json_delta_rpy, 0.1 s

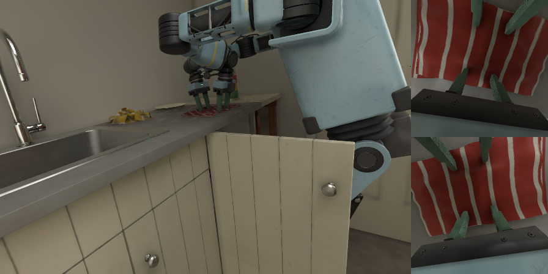R 509 -33 926, -21 1 -98, 9 100 -1, 50. L 401 -21 926, 21 -2 -98, -8 -100 0, 50. Base. Camera -70 836 1064, 54 -80 -26, -84 -53 -12

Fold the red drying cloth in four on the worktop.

{"right": {"position": {"x": 0.3, "y": 0.1, "z": -1.2}}, "left": {"position": {"x": -0.7, "y": -0.3, "z": -1.1}}}
